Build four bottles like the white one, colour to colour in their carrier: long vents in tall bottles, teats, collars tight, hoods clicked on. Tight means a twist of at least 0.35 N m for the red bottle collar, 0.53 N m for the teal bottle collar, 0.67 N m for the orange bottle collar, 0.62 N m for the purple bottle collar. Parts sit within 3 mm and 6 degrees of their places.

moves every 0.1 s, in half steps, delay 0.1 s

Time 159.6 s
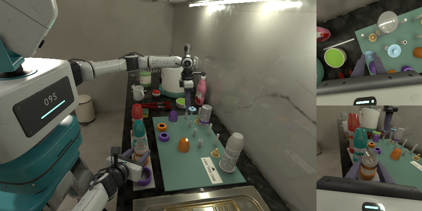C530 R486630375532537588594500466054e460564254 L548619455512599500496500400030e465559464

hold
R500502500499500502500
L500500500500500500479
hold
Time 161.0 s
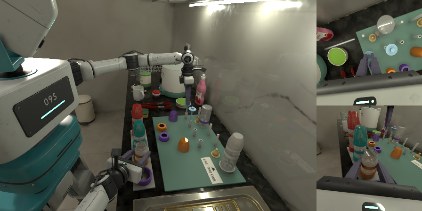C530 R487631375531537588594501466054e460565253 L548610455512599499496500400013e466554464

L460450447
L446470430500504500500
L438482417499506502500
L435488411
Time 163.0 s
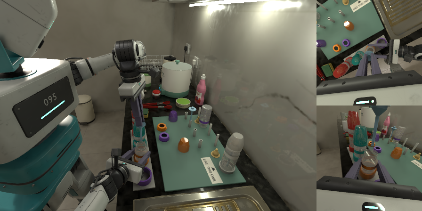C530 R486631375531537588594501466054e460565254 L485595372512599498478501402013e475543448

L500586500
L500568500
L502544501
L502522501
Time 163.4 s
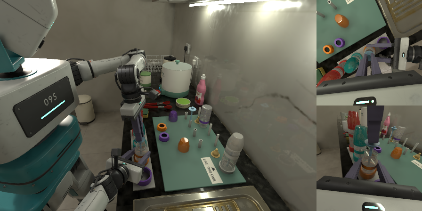C530 R486631375531537588594501466054e460565253 L485612372512599497478500402013e476551449

hold
hold
hold
L500506500
L503514499
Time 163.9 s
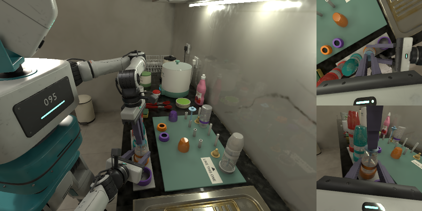C530 R486631375531537588594501466054e460565253 L485613372512599497478500402013e476552449

L503516499
L500514500500500500513
L500508500
hold
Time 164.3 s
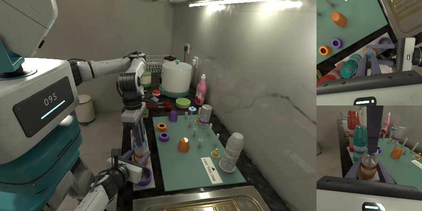C530 R486631375531537588594501466054e460565253 L485617372512599497478500402013e476553449

hold
L500500500
hold
L500498500
L500486500
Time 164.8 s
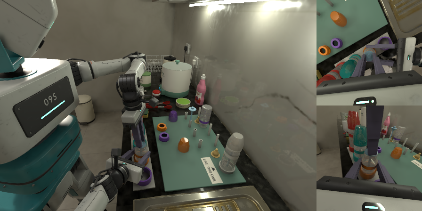C530 R486631375531537588594501466054e460565253 L485617372512599497478500402026e476553449

L504470500500500500503
L523460504499504497500
L548460506498506495507
L573484509498506495500
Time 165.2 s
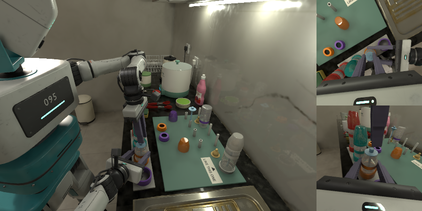C530 R486631375531537588594501466054e460565253 L491609372514599496476499403033e475550450

L593512513500504496504e499504502
L601526515498504495500
L602526513499506493504
L601528515499506493500
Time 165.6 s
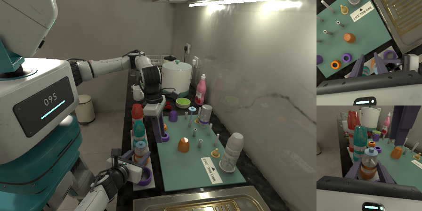C530 R486631375531537588594501466054e460565253 L512613375517598495472499404041e476552450

L602526513499506493500
L603526514499506493500
L602526513497506492500
L602526513497506492500
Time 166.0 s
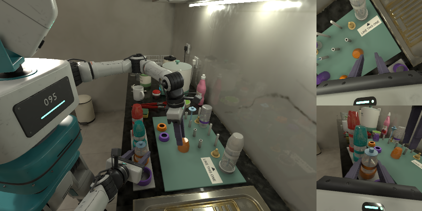C530 R486631375531537588594501466054e460565253 L534618378520598492468499405041e478556445

L602526513499504493500
L602526513499504493500
L602524511499506493500
L600524512499506493500
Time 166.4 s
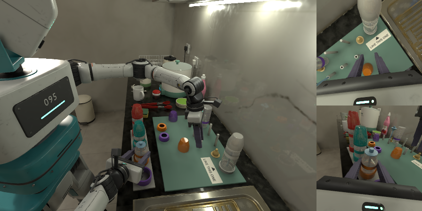C530 R486631375531537588594501466054e460565253 L556624381523597490464499407041e482559435

L594524510497504492500
L571518508499504493500
L546512505
L523506502500500496500
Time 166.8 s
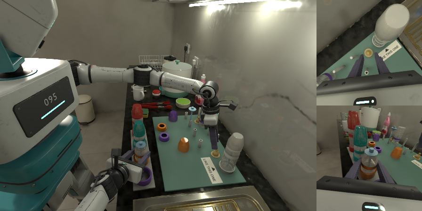C530 R486631375531537588594501466054e460565253 L571628383526596489461500408041e485562421

hold
L503500499
hold
hold
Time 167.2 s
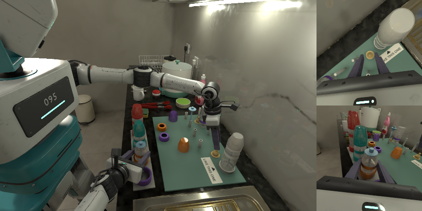C530 R486631375531537588594501466054e460565253 L572628383527596489462500408041e485562420

L501512498
L501528498
R500502500 L502542496
L501546498
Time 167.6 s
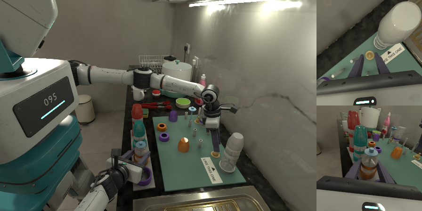C530 R486631375531537588594501466054e460565253 L573633382527595489462500408041e485564419

L500544500
L502534501
L500518500
hold
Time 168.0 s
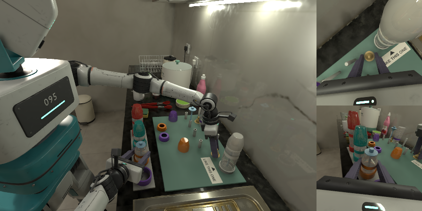C530 R486631375531537588594501466054e460565253 L573640382527596489462500408041e485568418

L500500500
L500500500500500500479
hold
hold
hold
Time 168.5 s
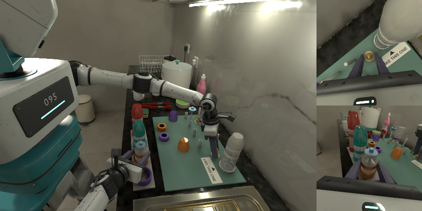C530 R486631375531537588594501466054e460565253 L573640382528595489462500408027e485568418

hold
hold
L500498500
L500486500500504500500
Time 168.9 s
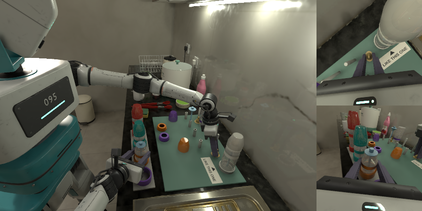C530 R486631375531537588594501466054e460565253 L572640382527595489462500408022e485568418

L496472498500508500500
L474466495500514500500
L448468494500520500500
L429470492500526500500
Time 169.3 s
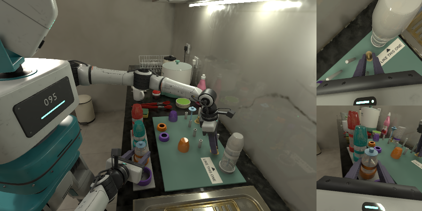C530 R486631375531537588594501466054e460565253 L567633382527595486452501412022e483565428

L411470488499530502500
L400468488499532502500
L398468487499532502500e470482572
L397468486501532503500e471482559
